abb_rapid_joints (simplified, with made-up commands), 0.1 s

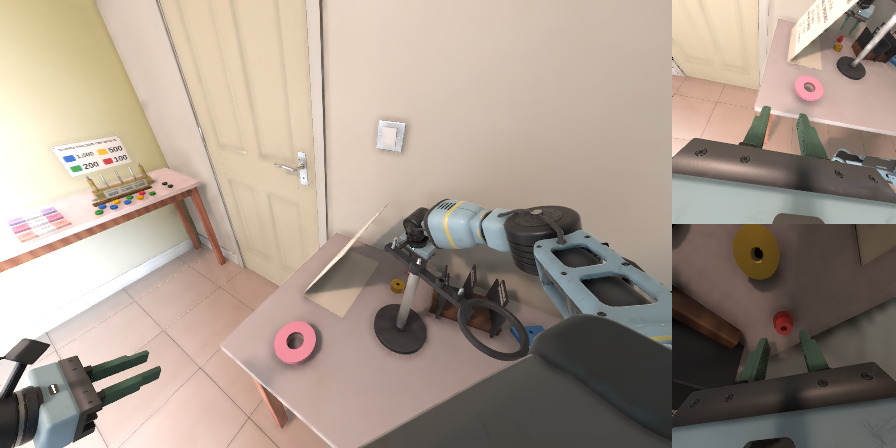R joints 95 45 -116 55 -92 60 -91, 562 -513 69, 8 -24 -97, 96 28 1, 42. L joints 91 79 -101 129 -100 20 -7, 409 219 217, 47 -67 -58, -82 -57 0, 38. Torso joints 499. Base. Head -21 35. Camera 121 -32 653, 76 -30 -58, -36 -93 0
T_ROB_R: MoveAbsJ [95.0,45.4,-116.1,55.3,-91.7,60.0,-91.0], v10, fine, tool0;
T_ROB_R: g_MoveTo 42.1;
T_ROB_L: MoveAbsJ [90.6,78.9,-101.0,129.0,-100.5,19.6,-7.0], v10, fine, tool0;
T_ROB_L: g_MoveTo 37.7;
Set_torso [498.9];
Set_base [0.0,0.0,0.0];
Set_head [-21.2,35.1];

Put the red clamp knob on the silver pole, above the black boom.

T_ROB_R: MoveAbsJ [93.2,44.3,-115.7,52.9,-91.2,58.9,-92.0], v100, fine, tool0;
Set_base [0.0,-0.2,0.0];
